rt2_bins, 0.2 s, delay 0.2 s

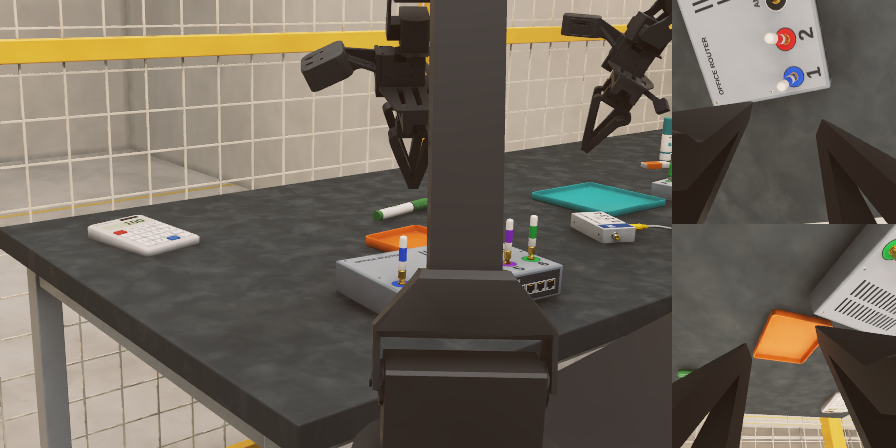R 382 -211 182, 44 20 -88, -49 87 -5, 36. L 401 124 181, 17 -19 -97, -72 65 -26, 36. Camera -217 846 376, 69 -68 -26, -70 -71 2

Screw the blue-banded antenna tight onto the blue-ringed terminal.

0 142 131 122 128 129 126 118 133 123 113 137 146 209 118
